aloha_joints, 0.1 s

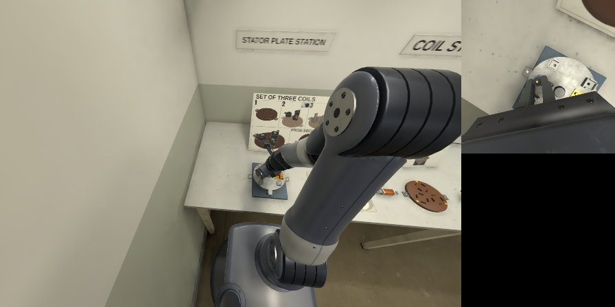R joints 0 23 123 42 24 -83, 393 60 910, 26 27 -93, 71 -70 -1, 17. Torso joints 513. Base. Head 6 53. Camera 14 161 1531, 60 6 -79, 10 -100 0
[0.001, 0.406, 2.153, 0.733, 0.412, -1.447, 0.15, 0.513, 0.000, 0.000, 0.000, 0.098, 0.918]

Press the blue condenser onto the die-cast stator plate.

[-0.001, 0.419, 2.153, 0.746, 0.403, -1.460, 0.00, 0.513, 0.000, 0.000, 0.000, 0.097, 0.918]
